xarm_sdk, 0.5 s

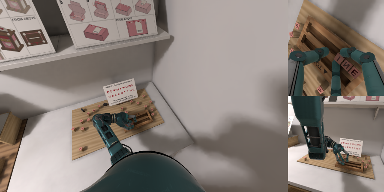R 455 123 59, 20 -53 -82, -42 71 -56, 25, tips 0 -25 152, 16 9 153, -16 9 153. Base. Camera 107 7 785, 64 6 -76, 9 -100 0
arm.set_servo_cartesian([455.1, 122.6, 58.7, -145.8, -4.8, -152.6])
arm.set_gripper_position(144)
arm.move_thumb(0.0, -25.2, 152.1)
arm.move_index(16.2, 9.4, 153.1)
arm.move_middle(-16.2, 9.3, 152.6)
base.move(0.0, 0.0, 0.0)

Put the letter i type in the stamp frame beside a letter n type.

arm.set_servo_cartesian([454.5, 123.3, 58.7, -145.6, -5.2, -152.6])
arm.set_gripper_position(160)
arm.move_thumb(0.0, -25.3, 152.1)
arm.move_index(19.2, 11.4, 152.1)
arm.move_middle(-19.2, 11.3, 151.6)
